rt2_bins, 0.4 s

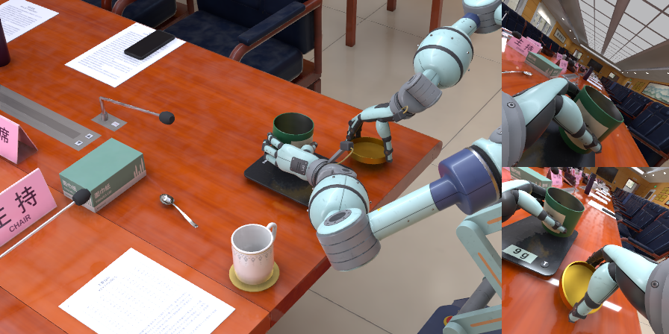R 479 40 802, 2 14 -99, 100 -7 1, 96, tips 15 -10 123, 21 105 124, 4 105 125, -12 100 122. L 613 170 843, 60 -74 -30, -80 -57 -20, 90, tips 14 7 124, 21 -99 125, 4 -96 125, -12 -92 121. Camera -331 1417 2041, 51 -59 -63, -78 -62 -5

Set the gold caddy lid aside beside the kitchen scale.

0 141 90 119 103 132 128 28 128 130 129 127 126 129 128 126 129 128 128 128 128 135 143 206 108 102 56 128 128 128 128 128 128 128 128 128 128 128 128
